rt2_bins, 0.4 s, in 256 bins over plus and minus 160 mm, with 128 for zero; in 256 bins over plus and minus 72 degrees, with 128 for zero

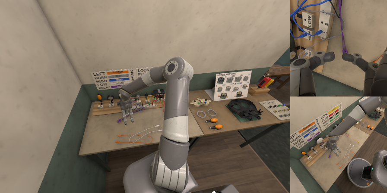R 627 45 121, 23 11 -97, -97 3 -23, 17, tips 0 -21 158, 30 124 158, 0 19 160, -30 124 157. Base. Camera 14 123 889, 64 -29 -71, -41 -91 0

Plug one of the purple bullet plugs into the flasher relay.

0 107 158 133 109 117 188 227 128 128 128 128 128 128 128 128 128 128 128 128 128 128 128
